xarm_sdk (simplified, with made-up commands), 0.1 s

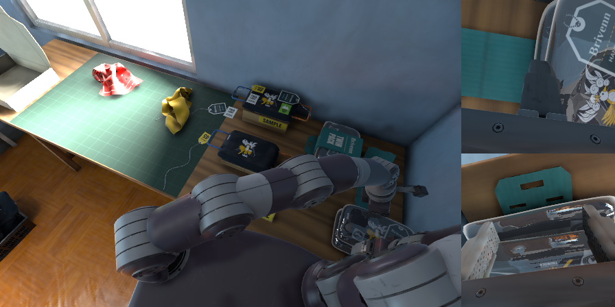R 195 -367 67, 7 -1 -100, 20 98 1, 94. L 337 -395 77, -8 -46 -88, -98 20 -1, 0. Base. Camera 9 11 777, 53 13 -84, 23 -97 0
right.set_servo_cartesian([195.3, -366.9, 67.3, 179.5, 4.2, 168.3])
right.set_gripper_position(850)
left.set_servo_cartesian([336.9, -395.3, 77.4, -179.1, -27.9, -101.9])
left.set_gripper_position(0)
base.move(0.0, 0.0, 0.0)

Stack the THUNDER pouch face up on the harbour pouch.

right.set_servo_cartesian([196.7, -369.3, 63.6, 179.9, 4.6, 168.4])
left.set_servo_cartesian([334.2, -396.4, 71.7, -179.4, -28.3, -101.7])
base.move(0.2, -0.1, 0.0)
